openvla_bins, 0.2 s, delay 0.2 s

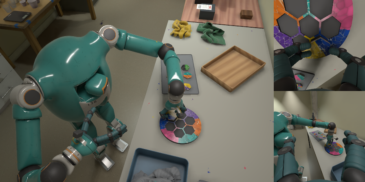R -107 104 685, 59 -61 52, 81 40 -44, 126, tips 0 -75 146, 12 74 147, -12 74 147. L 189 131 1026, 6 61 79, -96 26 -13, 42, tips 0 32 130, 12 -27 130, -12 -27 130. Base. Camera 937, -6 -62 -78

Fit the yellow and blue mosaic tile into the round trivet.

128 128 128 128 128 128 255 128 128 128 128 128 128 128 128 128 128 132 133 128 128 128 55 128 128 128 128 128 128 128 128 128 128 128 128
